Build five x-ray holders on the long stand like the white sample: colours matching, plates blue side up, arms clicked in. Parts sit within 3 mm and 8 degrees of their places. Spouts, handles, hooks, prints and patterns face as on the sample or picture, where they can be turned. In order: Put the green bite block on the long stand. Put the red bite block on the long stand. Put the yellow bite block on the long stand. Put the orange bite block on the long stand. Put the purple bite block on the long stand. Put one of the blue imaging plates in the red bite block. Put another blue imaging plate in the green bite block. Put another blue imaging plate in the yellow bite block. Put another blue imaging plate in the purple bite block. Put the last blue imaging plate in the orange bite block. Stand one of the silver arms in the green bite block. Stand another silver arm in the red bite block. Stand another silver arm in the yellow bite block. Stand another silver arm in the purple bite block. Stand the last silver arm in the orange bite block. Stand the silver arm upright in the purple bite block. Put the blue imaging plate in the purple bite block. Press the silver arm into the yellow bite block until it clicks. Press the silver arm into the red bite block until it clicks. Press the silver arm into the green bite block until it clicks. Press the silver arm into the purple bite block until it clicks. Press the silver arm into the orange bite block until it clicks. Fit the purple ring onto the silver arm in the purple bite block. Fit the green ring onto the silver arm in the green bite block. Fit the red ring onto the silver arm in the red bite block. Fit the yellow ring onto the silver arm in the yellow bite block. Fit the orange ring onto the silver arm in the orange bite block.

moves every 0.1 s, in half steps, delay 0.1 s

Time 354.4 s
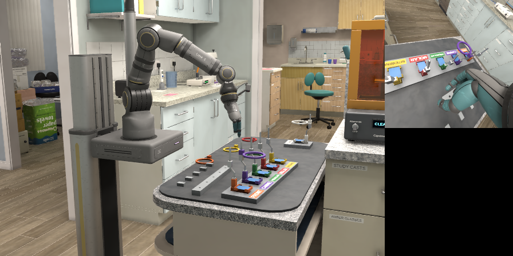C511 R542588647516592536504536407015t513520604i513558605m505537563e462497657

R520572615485486500500
R524570617477486499500e576530518
R528566618470488497500e588540528
R530560617464488495500
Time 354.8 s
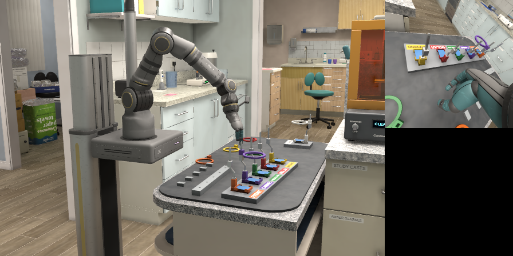C511 R545600665513595528512527404015t513520604i513558605m505537563e471500659

R528552610462490494500
R522540589466492495500
R516528564474494496500
R508516534
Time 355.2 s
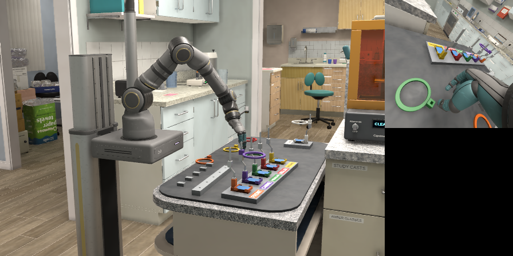C511 R550610684515599505518503402015t513520604i513558605m505537563e490511670

R504506514
hold
R501498498500500500500
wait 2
R501518498
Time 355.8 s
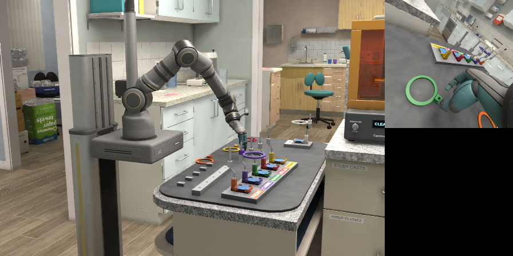C511 R551610686515599503519500402015t513520604i513558605m505537563e491513672

R501536498500502500500
R501544498
R501536498
R499522497
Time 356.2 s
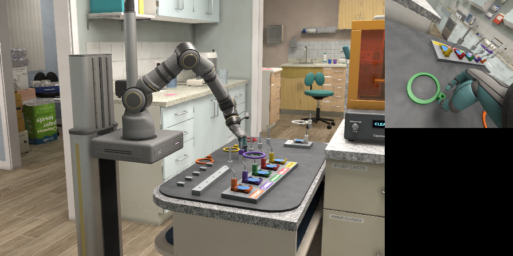C511 R551616686515599503518500402015t513520604i513558605m505537563e495516672

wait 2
R501498498
hold
Rt500502500i500498500
Rt500505500i500496500
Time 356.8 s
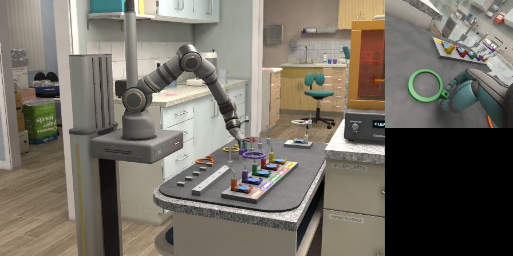C511 R551618686515599503518500402014t513520604i513558605m505537563e495517673

hold
Rt500504500i500496500
Rt500504500i500496500
Ri500496500
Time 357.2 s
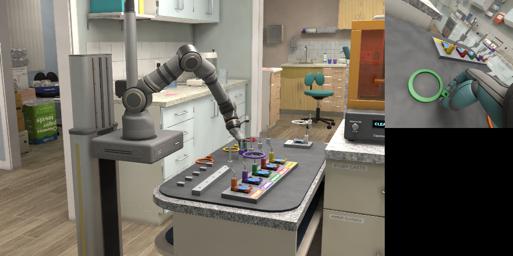C511 R551618686515599503518500402007t513525604i513553605m505537563e495517673

Rt500504500i500496500
Rt499504500i500495500
Rt500502499i500498499
Rt500506498i501493498m500500498
Rt501511496i502489495m500500497
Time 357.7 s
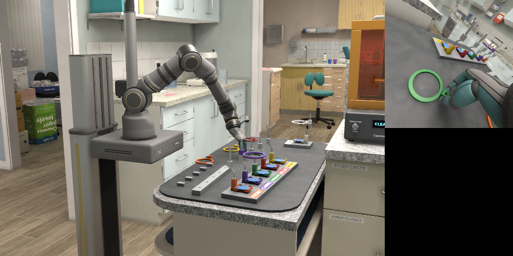C511 R551618686515599503518500402004t513527604i513551605m505537562e495517673

Rt501513495i502488495
R499496497t501513496i502487496m500500497
R499484496i502488496m500500497
R497466491498500499500
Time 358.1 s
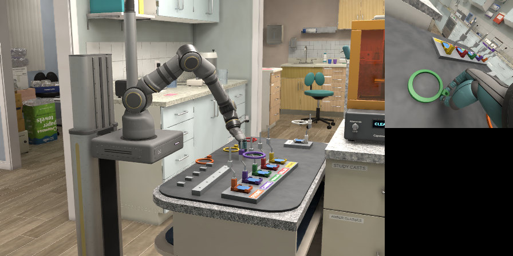C511 R551617686515599503518500402002t513528604i513550605m506537559e495517672

R486448470490504497500m500500497e473468492
R476432449481508494500e463458490
R470420428475512492500
R468412416471512493500t502513496m500500498
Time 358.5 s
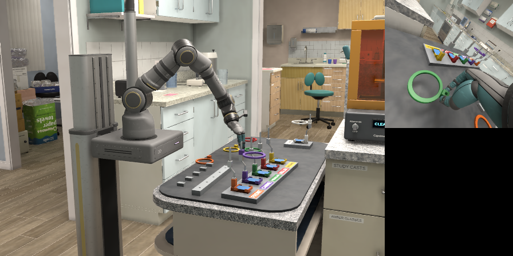C511 R548606678518598493514490401002t513528604i513550605m506537556e488509671

R465406411473512493500
R465404411475514494500
R469402411481514494500m500500498
R474402410487514494500
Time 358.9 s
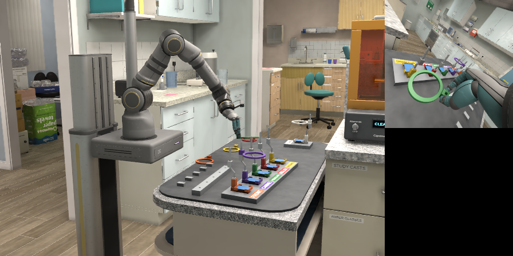C511 R542589662521595476506475403002t513528604i513550605m506537554e475500671

R479402407498514493500
R488404406508516494500
R500416406519520493500
R513434406527524494500
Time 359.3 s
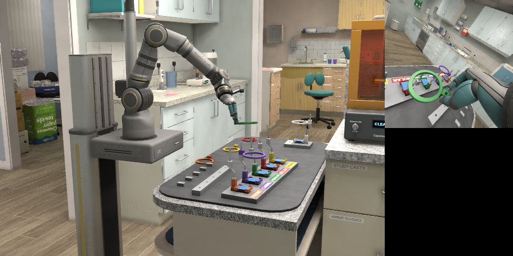C511 R539572645523595477495478403002t513528604i513550605m506537553e461494672

R524460405528530496500
R532484405528536498500
R536506406522540503500
R536518406517542505500
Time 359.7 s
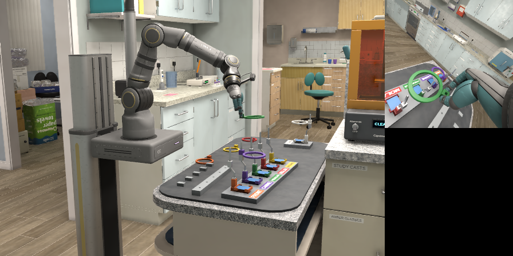C511 R544567629520597490474495404002t513528604i513550605m506537553e466496666

R534528412513540506500
R528536423508534507500
R518542449505524504500
R508542475501512503500
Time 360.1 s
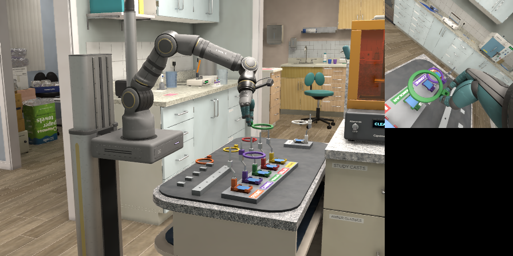C511 R549573615514599493453500412002t513528604i513550605m506537553e479505656

R502530492
hold
hold
hold
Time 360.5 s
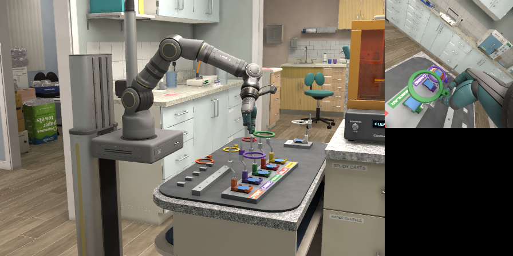C511 R550577614514599492452500412002t513528604i513550605m506537553e480507656

hold
R497502501499502497500
R496506501495502494500
R496512501e495498496
R496518501497502497500
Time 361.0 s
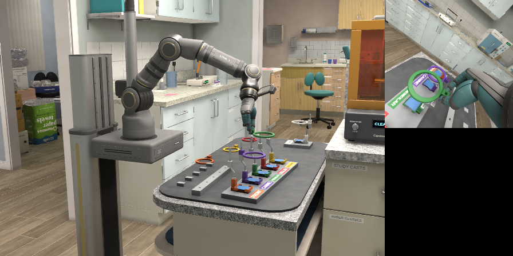C511 R549578614516598490451499413002t513528604i513550605m506537553e480506656

R498520499
R498520499
hold
R499508497
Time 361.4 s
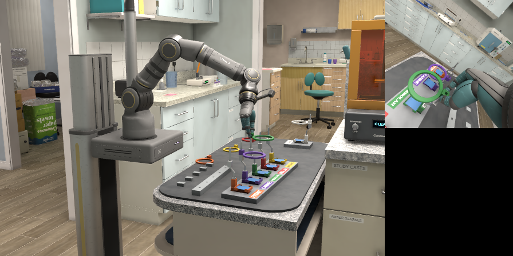C511 R549581614516598489450499413002t513528604i513550605m506537553e480507655

hold
hold
R501512498498500499500
R500516500497498497500
R500516500
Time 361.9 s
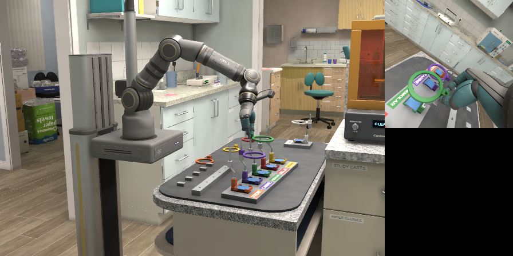C511 R549582614517598489450498413002t513528604i513550605m506537553e480507655

R501510498501500498500
R501506498
hold
hold
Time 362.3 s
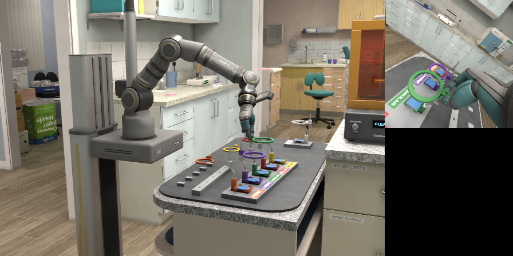C511 R549583614518598488451499413002t513528604i513550605m506537553e480507655

R501514498
R501526498
R501538498
R500540500
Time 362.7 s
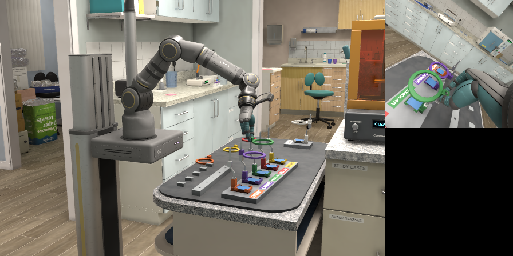C511 R549586614518598488450499413002t513528604i513549605m506537553e481508655

R500538500
R501530498
R503520499
R501512498
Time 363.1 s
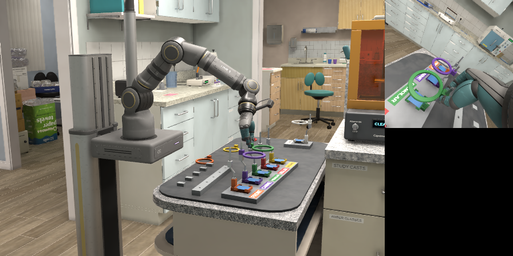C511 R549591614518598488450499413002t513528604i513549605m506537553e483509654

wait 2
Rt501506498i501494498
Rt500501500i500499500
Rt500499500i500501500
Rt500498500i500502500
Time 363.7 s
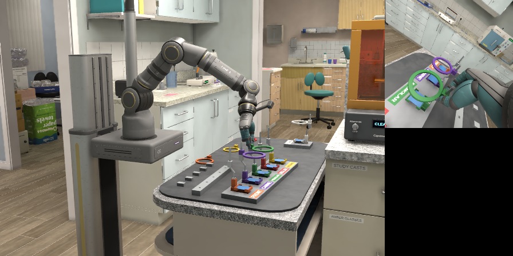C511 R549591614518598488451499413004t513527604i513550605m506537553e483509654

Rt500498500i500502500
Rt500497500i500503500
Rt500494500i500506500m500500503
hold
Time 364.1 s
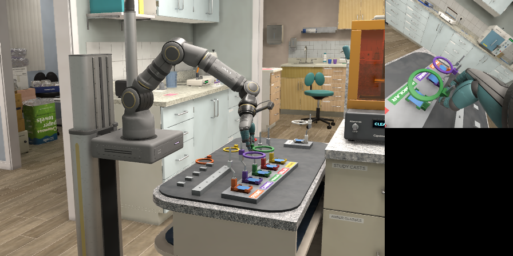C511 R549592614518598488450499413009t513524604i513554605m506537553e483510654

Rm500500505
Ri500502500m500500505
Rm500500505
Rm500500504
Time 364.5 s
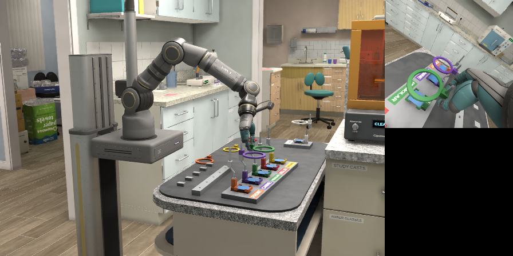C511 R549592614518598488450499413014t513520604i513558605m506537559e483510654

R500488500
R500466500
R500444500
R501428498m499500501
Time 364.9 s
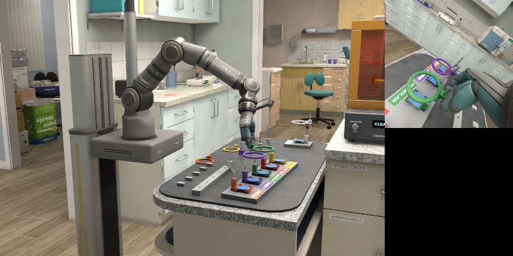C511 R549587614518598488451499413015t513520604i513558605m506537562e482508655

R501426504500494500500
R502432515500486500500
R501444532500474500500
R503450543500464500500
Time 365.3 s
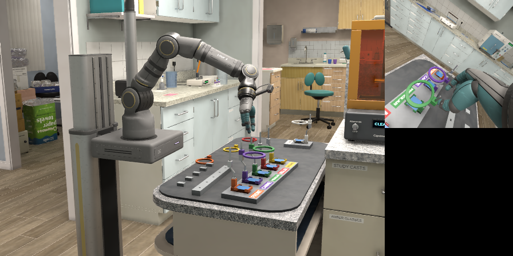C511 R549576616519598489455499411015t513520604i513558605m505537562e478505657

R503454551501456498500
R502458555503454499500
R500464559504454499500
R500470561504454501500
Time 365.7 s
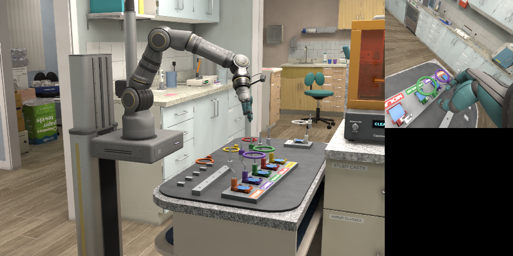C511 R550567627522598496484500401015t513520604i513558605m505537562e467497664

R499478565506454502500
R498486566506454502500
R497498570507454504500
R497508577509454505500
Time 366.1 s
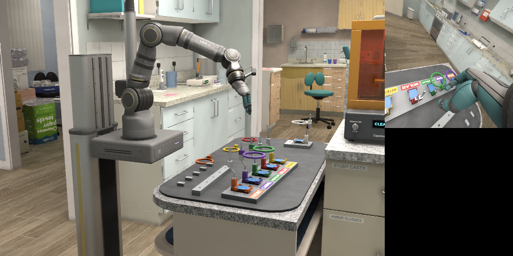C511 R549564638521598504510502400015t513520604i513558605m505537562e461494668

R496518580510454507500
R494528584510454507500
R495540589510456509500
R495548595509456511500
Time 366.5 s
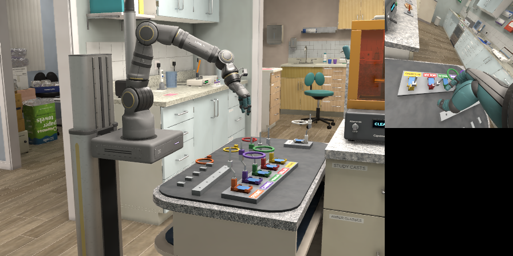C511 R548569656512598516541510409015t513520604i513558605m505537562e456492672

R497556602507456513500
R499562604507456513500
R501568609505456512500e539512483
R505568611503456509500
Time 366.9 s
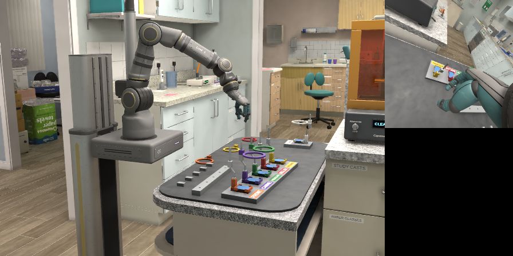C511 R547580675499598521563517424015t513520604i513558605m505537562e461494671

R507568611504456508500
R510566614503456505500
R516564616501458503500
R522560618497458501500
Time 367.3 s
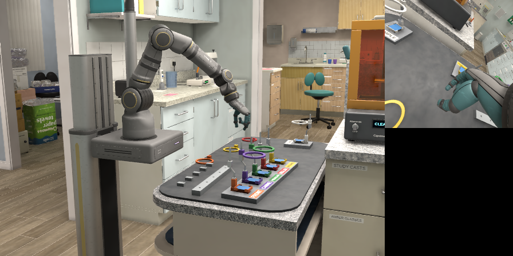C511 R549592696490597520580520444015t513520604i513558605m505537562e472498670

R525556619499458497500
R529550620499458496500e572548525
R534544620500456492500e568552532
R537538621500456487500e561554538
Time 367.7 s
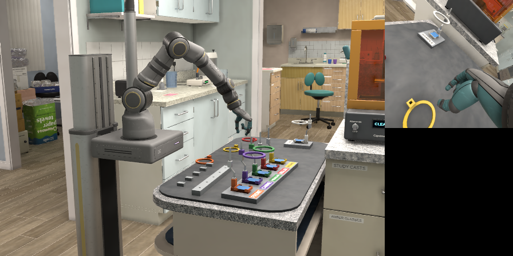C511 R553601715486598516591519464015t513520604i513558605m505537562e483505673

R540532620500456485500
R544526619503458484500
R548522614505458483500
R549518610506460481500
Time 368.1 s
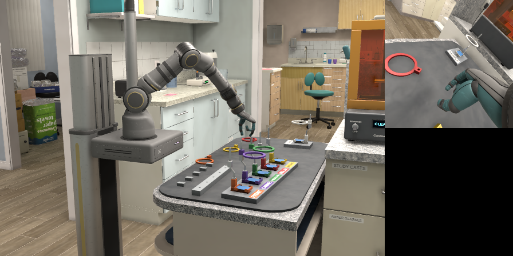C511 R562608740491599513599510494015t513520604i513558605m505537562e495518683

R543514595507464483500
R533510573506472487500
R522504543505482491500
R513500519
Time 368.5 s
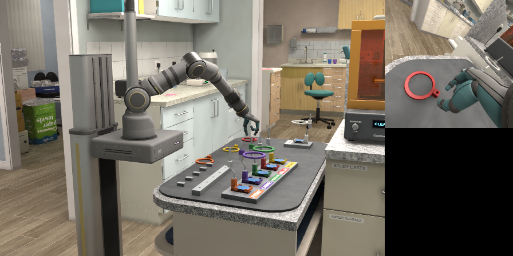C511 R568610755496599515599502513015t513520604i513558605m505537562e500526689

hold
hold
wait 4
R499498496
hold
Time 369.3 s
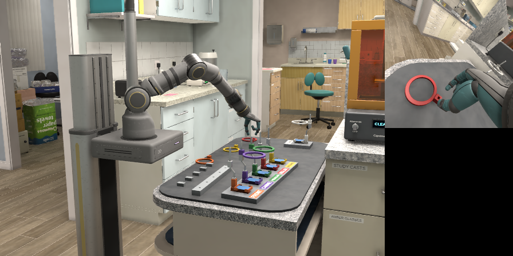C511 R569610756497599515599501514015t513520604i513558605m505537562e500527689

hold
hold
R500516500
R499534502501500498500e508520507
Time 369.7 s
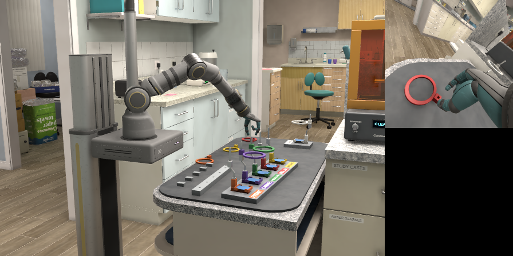C511 R569611755497599515599501514015t513520604i513558605m505537562e500527689

R497544501
R497536501
R497522501
hold
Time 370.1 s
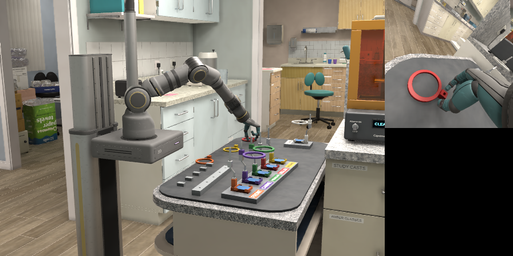C511 R569618756498599515599500514015t513520604i513558605m505537562e501530691

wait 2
Rt500502500i500498500
Rt500504500i500496500
Rt500504500
Rt500504500i500495500
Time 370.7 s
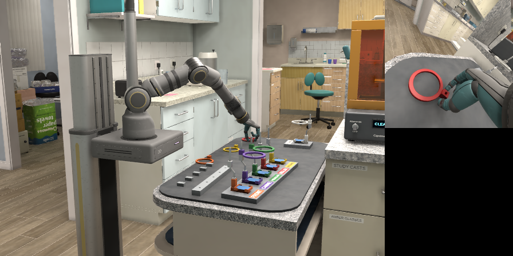C511 R569618756498599515599500514011t513523604i513556605m505537562e501530691

Rt500504500i500495500
Ri500495500
Rt500503500i500495500
Rt499504500i500496500
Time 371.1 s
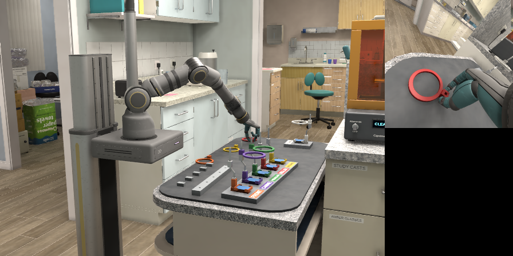C511 R569618756498599515599500514005t513526604i513551606m505537562e501530691

Rt500502499i500497499
Rt500507498i501492497m500500498
Rt501512496i502487495m501500497
Rt501513496
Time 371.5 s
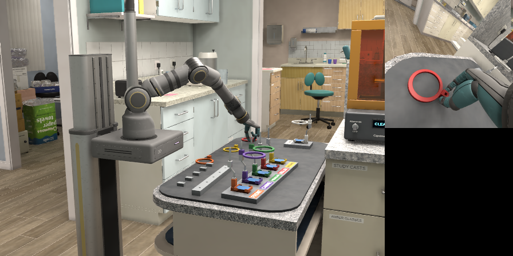C511 R569618756498599515599500514003t513527604i513549605m505537560e501530691

R501496498t501514496m500500497
R500484494i502488496m500500497
R500470487500504500500
R498460468501516498500i502487495m500500497
R496456446501528498500
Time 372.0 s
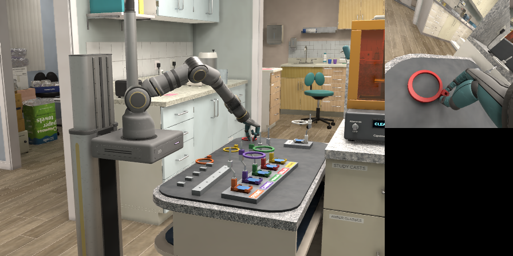C511 R569615755498599515599500512003t513528604i513549606m505537557e500527690

R494452427501538498500
R494448414499544497500t502513496m500500498
R493446410499546497500
R493446408498548499500
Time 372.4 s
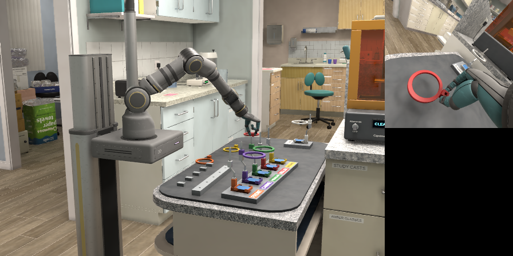C511 R568606742504599515599498488003t513528604i513549605m505537555e494517686

R493444408498548499500m500501498
R493442408498548499500
R493440408498548499500
R493438408500548500500
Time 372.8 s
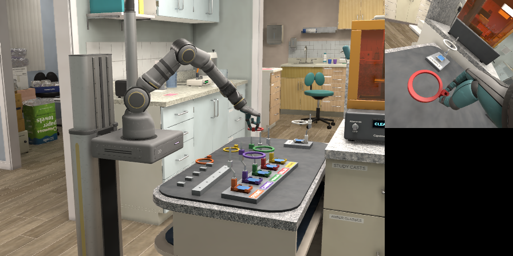C511 R567596725509599513591497460003t513528604i513549605m505538553e487508683

R492438407500548500500e466470475
R492438407500546500500
R492438405497546501500
R493438408499548502500
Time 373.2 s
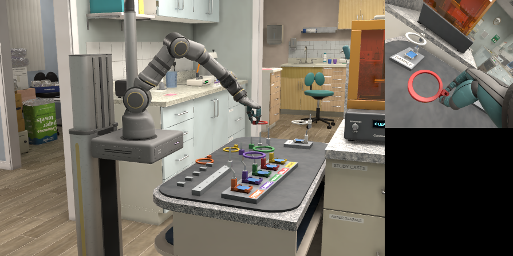C511 R566585709513599510576497435003t513528604i513549605m505538553e480503678

R493442408500548500500
R492446407500548500500
R492450407500546500500
R492454405500548500500
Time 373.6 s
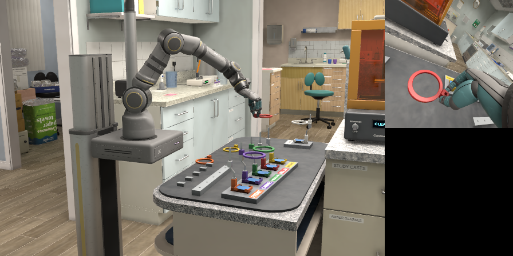C511 R564575692515599506553497415003t513528604i513549605m505538553e476500676

R494460406500548500500
R494466406500548500500
R493474408502546501500
R492482407502546501500
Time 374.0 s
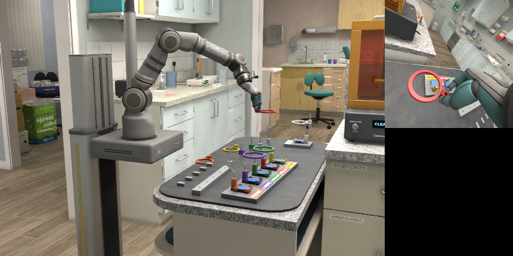C511 R563568675516599502525497403003t513528604i513549605m505538553e475500674

R493490408502548501500
R493496408500548500500
R493504408500548500500
R493510408500546500500
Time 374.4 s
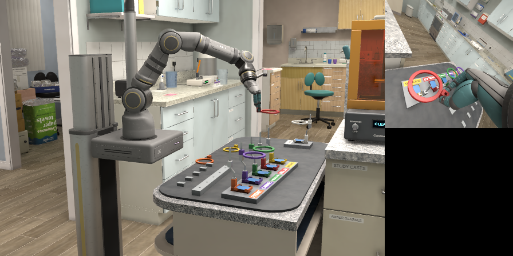C511 R562566658516599498495499400003t513528604i513549605m505538553e479502671

R495516410502546501500
R495520410500546500500e533530468
R495526417500544500500
R494530427500538500500
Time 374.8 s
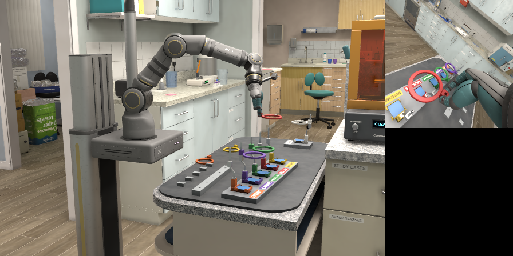C511 R561569642514599494467499406003t513528604i513549605m505538553e485507666

R497538451500524500500
R498542474501512498500
R498530493
R499514497
